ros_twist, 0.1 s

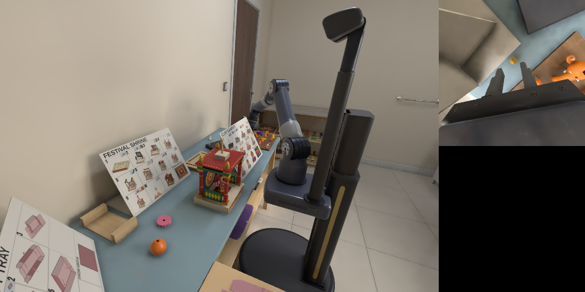R 423 -378 97, 14 22 -97, 86 -51 1, 36. Base. Camera 32 1024 632, 37 -84 -39, -91 -41 3

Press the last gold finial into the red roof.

twist: {linear: {x: 0.018, y: 0.025, z: -0.091}, angular: {x: 0.00, y: 0.00, z: 0.00}}
gripper: {position: 0.036}
cmd_vel: {linear: {x: 0.000, y: 0.000}, angular: {z: 0.00}}
